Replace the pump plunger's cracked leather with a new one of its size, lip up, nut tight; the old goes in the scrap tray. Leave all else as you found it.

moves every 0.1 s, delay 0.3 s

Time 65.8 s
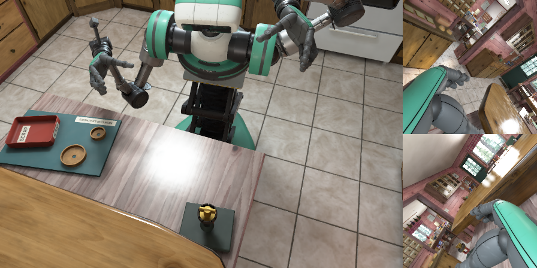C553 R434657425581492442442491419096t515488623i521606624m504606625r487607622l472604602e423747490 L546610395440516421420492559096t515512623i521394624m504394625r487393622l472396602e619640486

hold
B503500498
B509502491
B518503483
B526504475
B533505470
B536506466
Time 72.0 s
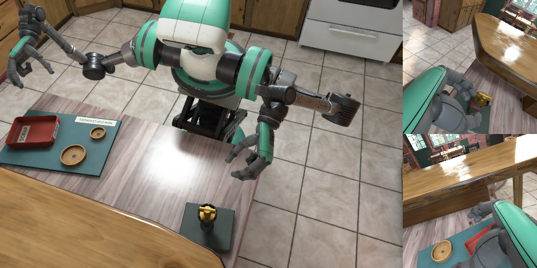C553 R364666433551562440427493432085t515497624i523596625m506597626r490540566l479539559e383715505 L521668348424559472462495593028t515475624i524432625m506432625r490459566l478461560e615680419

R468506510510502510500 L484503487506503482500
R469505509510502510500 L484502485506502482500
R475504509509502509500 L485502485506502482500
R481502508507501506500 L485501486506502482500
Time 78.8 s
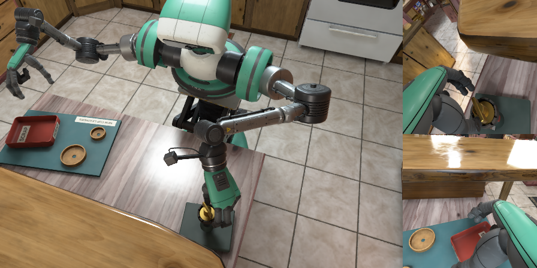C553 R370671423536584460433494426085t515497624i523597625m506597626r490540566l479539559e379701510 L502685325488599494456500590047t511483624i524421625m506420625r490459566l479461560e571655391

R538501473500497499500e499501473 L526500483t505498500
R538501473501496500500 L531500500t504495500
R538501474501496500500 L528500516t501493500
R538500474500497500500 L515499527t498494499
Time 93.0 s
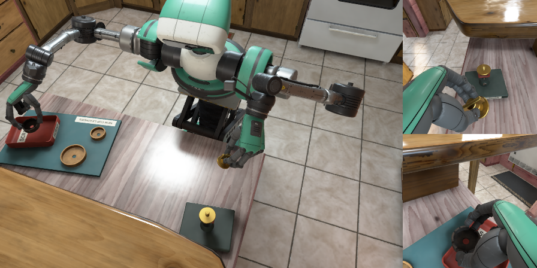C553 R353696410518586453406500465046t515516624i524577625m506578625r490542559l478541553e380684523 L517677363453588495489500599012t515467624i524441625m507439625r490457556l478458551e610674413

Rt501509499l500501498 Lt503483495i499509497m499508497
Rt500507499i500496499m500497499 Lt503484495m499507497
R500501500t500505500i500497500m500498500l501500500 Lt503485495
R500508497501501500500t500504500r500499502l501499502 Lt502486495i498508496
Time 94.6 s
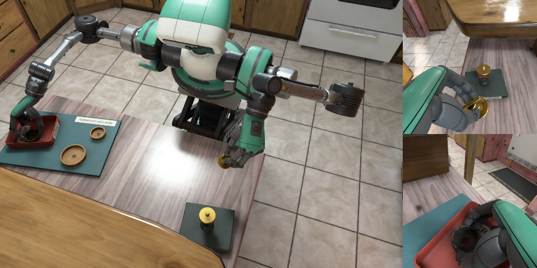C553 R349712411517587453406500466045t515517624i524577625m506578625r490542560l479540554e381685525 L517676363453588495489500599012t515467624i523440625m506439624r490457556l478458551e610674413

R500499500t501500500i500500499m500499500r500499502l500499501
R500498500t500499500i500501500m500501500
R500497500t500499500i500502500m500502500
R500493500t500498500i500502500m500503500 Lt502483495m500507497
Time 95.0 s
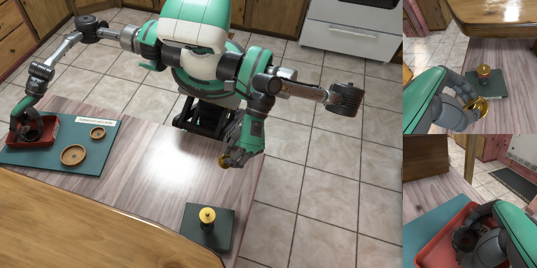C553 R349712411517587453406500466046t515517625i524577625m506578625r490542558l478541552e381685525 L517677363453588495489500599012t515467624i523440625m506439624r490457556l478458551e610674413

R501486500t500498500i500502500m500503500
R503476500500499500500t500492500i500508500m500508500r500500502l501500502
R506465501t500492500r500499504l500500503
R517466501500495500500r500499505l500500503 Lt502485495i499509497
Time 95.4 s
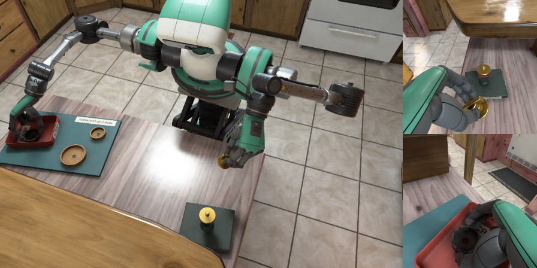C553 R349710411517587453406500466051t515514625i524580625m506580625r490541560l478540553e381685524 L517677363454588495489500599012t515467624i523440625m506439625r490457556l478458551e610674413

R533479501500488500500r500499503l500500503 Lt502486495i499508497m500507497
R546491501500483500500r500500502 Lm500506497
R552497501500481500500r500500502l500500502
R554499501500481500500 Lt502485495m500507497
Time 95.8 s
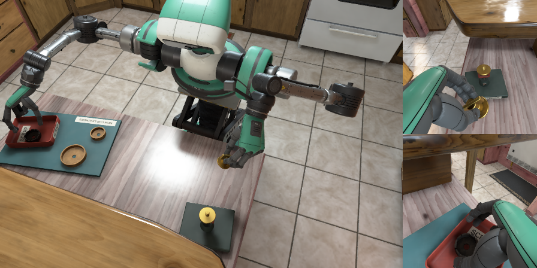C553 R354698411519587454408500461066t515507625i524587625m506588625r490540564l478540557e381684524 L517676363453588495489500599013t515467624i524441625m506439625r490457556l478458551e610674413

R554500501500481500500 Lt502483494i498509497m500508497
R554500501500481500500l501499501 Lt502481494i498510497
R554500501500481499500
R554500501500481499500 Li498510496
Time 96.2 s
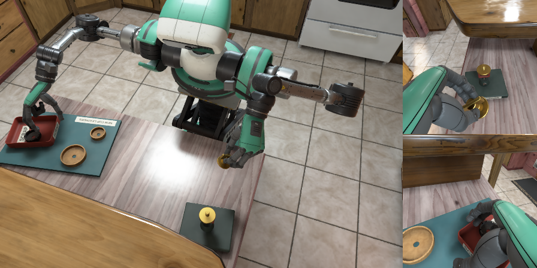C553 R375697411530587461421500439066t515506625i524587625m506588625r490540566l478540559e382684527 L517677363454588495489500599013t515467624i524441625m507439624r490457556l478458551e610674413

R553500501500481499500 Lt502483494
R543507501500484500500 Lt502485495i498509497m499508497
R526518501500491500500 Lt503486495i498508497
R510520501 Lm499507497
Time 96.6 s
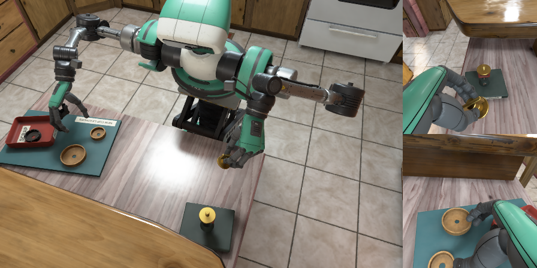C553 R398697412539587470440500420066t515506625i524587625m506588625r490540566l479539560e381684526 L517676363454588495489500599012t514467624i524441625m507439625r490457556l478458551e610674413

R502511501500499499500 Li499508497
R500502500 Lt502484495i499509497m500507497
Lt502482494i499510497m500508497
hold
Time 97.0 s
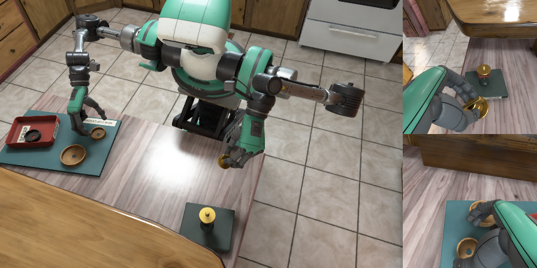C553 R408703412542587475449500414066t515506625i524587625m506588625r490540566l479539560e381684526 L517677363454588495489500599013t515467624i523441625m506439625r490457556l478458551e610674413

Lt503482494
R499501501 Lt503483494
R496506503
R493512505 Lt503484495i498508497m500507497
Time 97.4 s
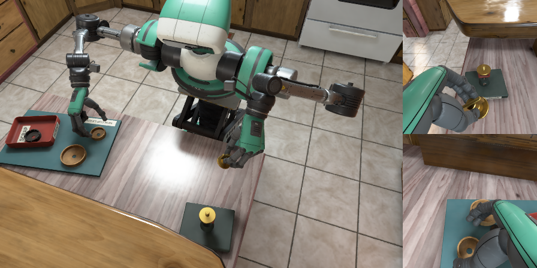C553 R408703412543587475450500413066t515506625i524587625m506588625r490540566l479539560e381684526 L517677363453588495489500599012t514467624i524441625m506439625r490457556l478458551e610674413

R494517505 Lt503485495
R496519503
R498516502
R499511501
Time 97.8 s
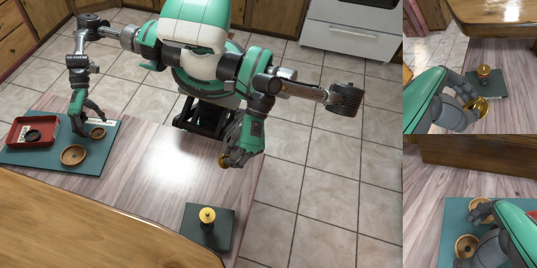C553 R406707413543587475450500414066t515506625i524587625m506588625r490540566l479539560e383685529 L517677363453588495489500599012t515467624i524441625m506439625r490457556l478458551e610674413

hold
R500502500
hold
hold
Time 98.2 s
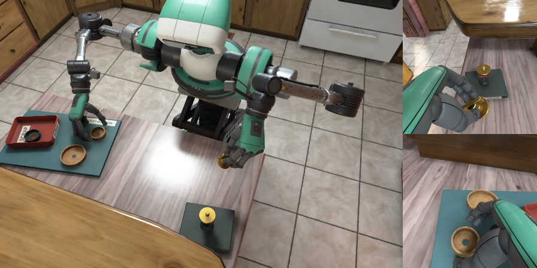C553 R405713414543587475450500413066t515506625i524587625m506588625r490540566l479539560e383685531 L517677363453588495489500599012t515467624i524441625m506439625r490457556l478458551e610674413

R500500500t500502500i500496500m500497500
R500501500t500507500i500494500m500492500
Rt500511500m500489500
Ri500495500m500495500
Rt500503500i500495500m500496500
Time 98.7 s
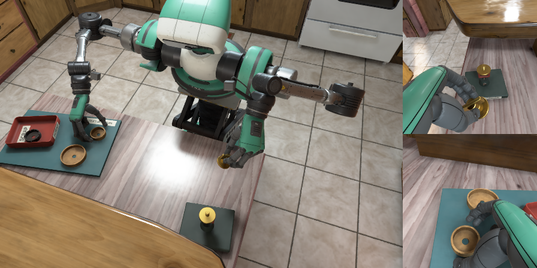C553 R405713413543587475450500413061t515508625i524584625m506585625r490540566l479539560e383685531 L517676363453588495489500599012t515467624i524441625m506439625r490457556l478458551e610674413

Rt500501499i500498500
R500496501t500510499i499495500m500493499r500500498l500501498
R500491501t501520496i499492499m500491497r500500497l500500497
R501483500t501522496i499491499m500490497
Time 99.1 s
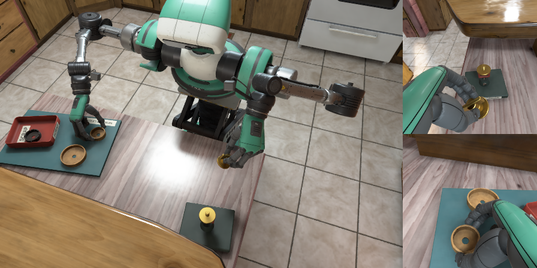C553 R405713413543587475450500413049t515514625i524579625m506578625r490540566l479539560e383685531 L517676363453588495489500599012t515467624i524441625m506439625r490457556l478458551e610674413

R503476498i499490498m500488497r500500497l501500497
R511471490t501516497i499491499m500490498r500500497
R522470481500500499500t501512499i500493500m500492499l501501498
R534476472t500510499i500495500m500494499r500500497l500500498
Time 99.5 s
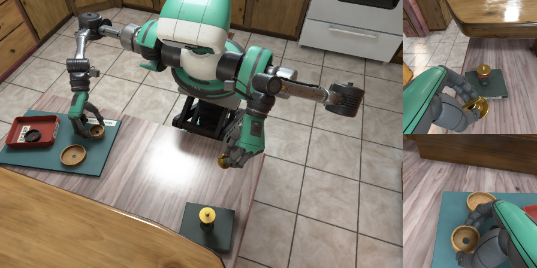C553 R405707413543587475450500414045t515518624i524578625m506577625r490540563l479539556e383685529 L517676363454588495489500599012t515467624i524441625m506439625r490457556l478458551e610674413

R540483466t500507499i500496499m500495499l500500498
R544487463t500506499i499498499m500496499r500500497l500500498e493487441
R544488463t500504500i499499500m500497500r499501499l500501499
R544488464499499500500r499502500l500501500
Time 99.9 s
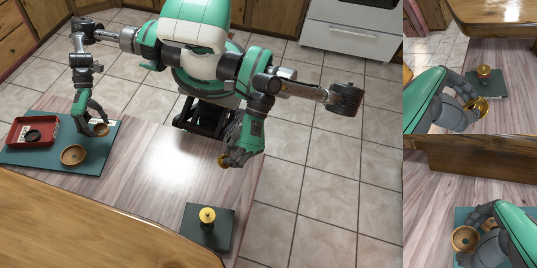C553 R417698403543587475450500414046t515516624i524577625m506577625r491540560l479540554e378682512 L517676363454588495489500599012t515467624i524441625m506439625r490457556l478458551e610674413

R544488464t500506499i500498500m500496499
R543488464t500507499
R543488463500500500500t500506499e519482445
R543488463t500507499e523483448
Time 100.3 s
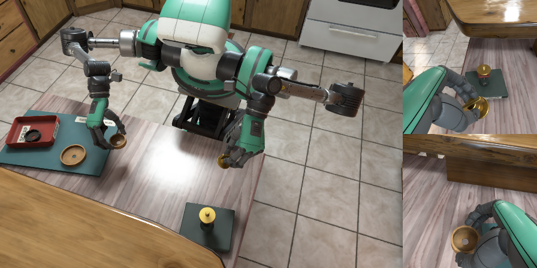C553 R435693387544587475451500413047t515515625i523578625m506577626r490541559l479541553e378677488 L517677363454588495489500599012t515467624i524441625m506439625r490457556l478458551e610674413

R544487464t501508499i500497500m500495499r500501499e527484451
R544487464t501509499r500501498l500501499
R543488464i500496500
R543489464r500501498l500501499
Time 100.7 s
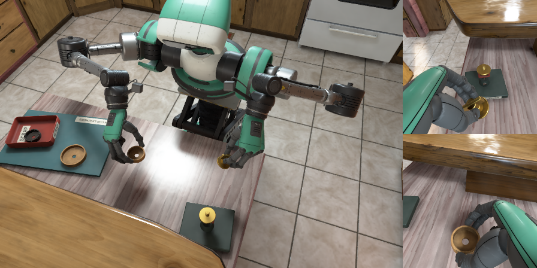C553 R453688372544587476451501413047t515515624i524578625m506577625r490542559l479541553e387670466 L517676362454588495489500599012t515467624i524441625m506439625r490457556l478458551e610674413

R542488464499500500500t500508499i499497499
R543488464t500507499
R543488464m500496499r500499500 L500499501500500501500
R543491463r500499501l501499501 Lt503486496
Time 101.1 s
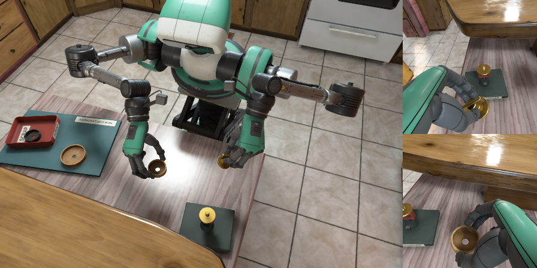C553 R470683357544587476451501413046t515516624i524578626m506577625r490543557l478542552e402665448 L517677363454588495489500599012t515467624i524441625m506439625r490457556l478458551e610674413

R543494463t500509499i500497500m500495499l501499500
R543498463t500510499r500501499e559492480
R541501464i500496500l500501499e562494485
R530509473e545500491
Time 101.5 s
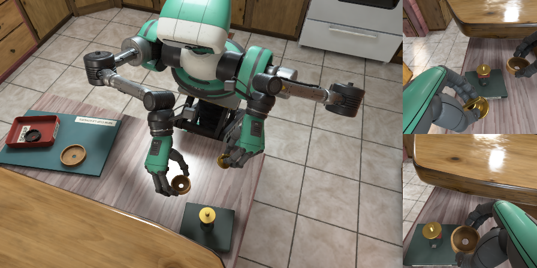C553 R488680341544587476451501413047t515515624i524578625m506577625r490542558l479541552e424662436 L517677363453588495489500599013t515468624i524441625m506439625r490457556l478458551e610674413

R517516485t500508500
R505514493
Rt500507500i500497500 L499498500
Rt500506499i500498500m500496499r500500501l500499501
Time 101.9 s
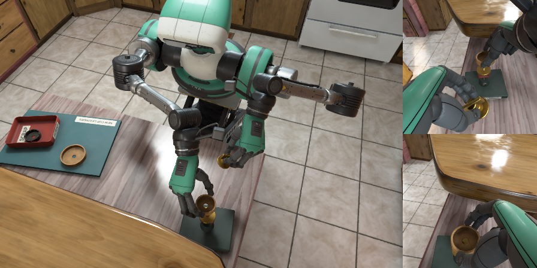C553 R501683330543587476451500413046t515516624i524578625m506577625r490543556l478542551e443662431 L517677363453588495489500599013t515468624i524441625m506439625r490457556l478458551e610674413

Rt500505499i500499500r500499501
Rt500504499m500497499r500499502l501499502
R499503500r500499503l501499502
R498506501t500507499
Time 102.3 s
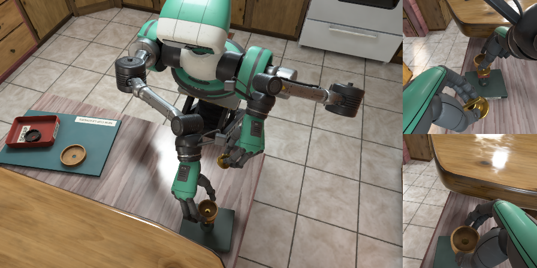C553 R501685329544587475451500413047t515515625i524578625m506577625r490543557l478541552e443663431 L517676363453588495489500599013t515468624i524441625m506439625r490457556l478458551e610674413

R498508501t500509499i499497499m500495499r499500500
R499508501t501510499r499501498l500501499
R501509501i499496500m500494499l500501498
R501510500t501511499r500501498
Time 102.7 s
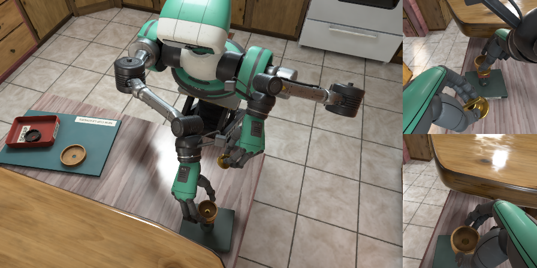C553 R501687329544587475451500413047t515515624i524578625m506577625r490542560l479540554e442663431 L517677363453588495489500599013t515468624i524441625m506439625r490457556l478458551e610674413

R500509500t500510499i500496500r500501498l500501498
R500506501t500509499
R500503501t500507500i500497500m500495499
Rt500506500l501499501
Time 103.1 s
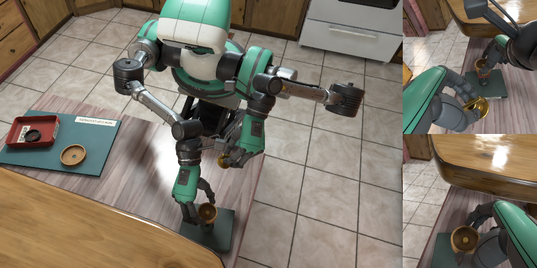C553 R501691329544587475451500413046t516516624i524578626m506577625r490543557l478542552e441665430 L517677363453588495489500599013t515468624i524441625m506439625r490457556l478458551e610674413

Rt500505499i500498499m500496499r500499501
Rt500505499i500499499m500497499r500499502l501499502
Rt500504500r500499503l500499502
Rt500507499l500499502
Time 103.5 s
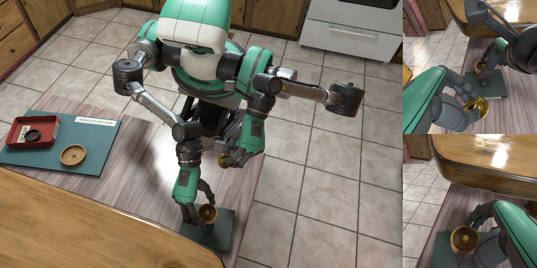C553 R501692330544586475451500413047t515515625i524577626m506577625r490543557l478541552e440665430 L517676363453588495489500599013t515468624i524441625m506439625r490457556l478458551e610674413

R500499500t500504500m500498500r500500501l500500501
R500498500t500500499i500499500m500500501r500500498l500501499
R500497500t500499500i500501500m500501500
R500496501t500498500i500502500m500501500
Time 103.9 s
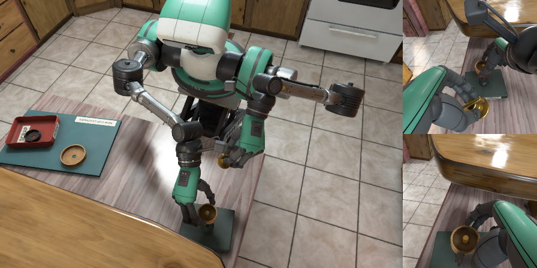C553 R501692330544587475451500413047t515515624i524578625m506577625r490542559l478540554e440665430 L517676363453588495489500599013t515468624i524441625m506439625r490457556l478458551e610674413

R500492501t500498500i500503500m500502499
R500486501t500497500i500503500m500503500
R495477504500501500500t500493500i500508500m500509500r500500502l500500502
R487469510500502500500r500499504l500500503
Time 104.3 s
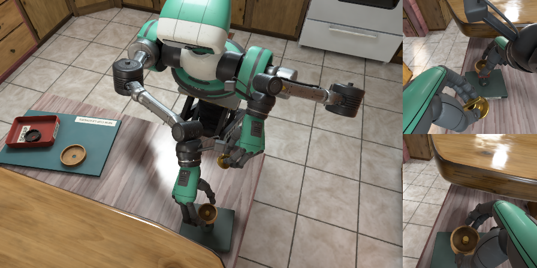C553 R501690330544587475451500413051t515513624i524580625m506578625r490542558l478541553e441665430 L517677363453588495489500599013t515468624i524441625m506439625r490457556l478458551e610674413

R474471518499505499500r500499503l501498505
R462483528499508498500r500500502l501499503
R454493534499510498500r500500502
R452496535499511498500l500500502
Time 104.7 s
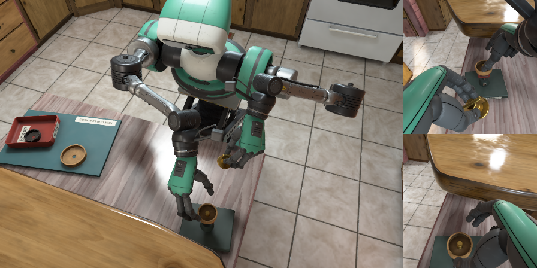C553 R496680333543586473448500415066t515506624i524587625m506587625r490541561l478541556e436659433 L517676362453588495489500599013t515468624i524441625m506439625r490457556l478458551e610674413

R453497535499511498500r500500502 L498499496500500498500
R454499535499512498500r500500502 L495499489501499494500
R456500533499514498500r500500502 L490499480502498490500
R458502531498517498500r500500502 L486499473502498487500
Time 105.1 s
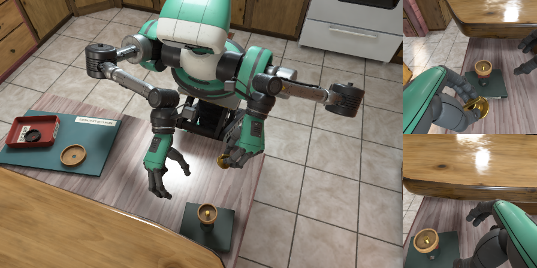C553 R475677349541584464434499425067t515506624i524588625m506587625r490541563l478540559e415656443 L517676361454589495489500599013t515468624i524441625m506439625r490457556l478458551e610674413

R461504529498519497500l501499501 L484499468502498485500
R462504529498520497500r500499501 L483499467502497484500
R463503529498520497500 L483499467502497484500e459476477
R462503529498520497500 L483499468502497484500
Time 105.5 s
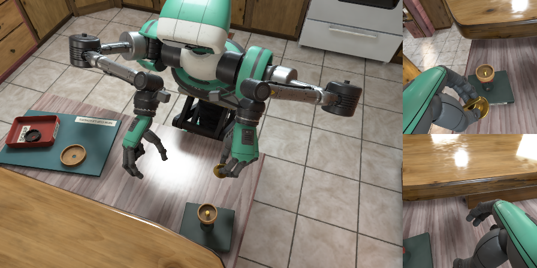C553 R460678360535581453420499440067t515506624i524588625m506587625r490541565l478539559e402656454 L512677352469595497487499599013t515468624i524441625m506439625r490457556l478458551e599663404

R462504529498520497500 L484501468502497485500
R462504529498520497500 L484503468501497487500
R463504529498519497500e487499523 L486506472501498490500
R463504528498520497500e487500523 L490509478
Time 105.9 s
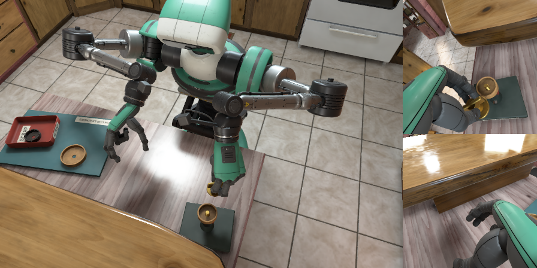C553 R444679371523578441406502465067t515506624i524588625m506587625r490540566l479539560e394656463 L506677339492600500482499598013t515468624i524441625m506439625r490457556l478458551e581653396

R466503526498518497500 L495508486499500499500
R472503522499515498500 L499504494
R481501515499511499500 L500500499
hold
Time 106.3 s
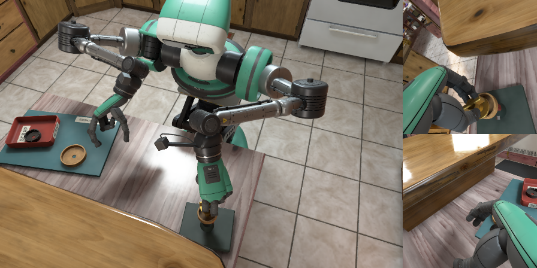C553 R429680382510574434401505491067t515506624i524588625m506587625r490540566l479539560e388657473 L501680329501600501481499598013t516468624i524441625m506439625r490457556l478458551e571651393

hold
hold
R500500500
hold
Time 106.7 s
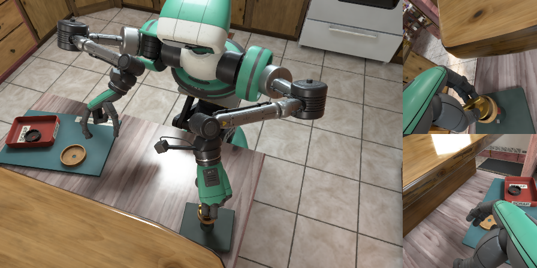C553 R424680386504574433400506500067t515506624i524588625m506587625r490540566l479539560e387658475 L501681329500600500481500598013t516468624i524441625m506439625r490457556l478458551e571652393

hold
L500503500
L500507500
L500509500
L500508500
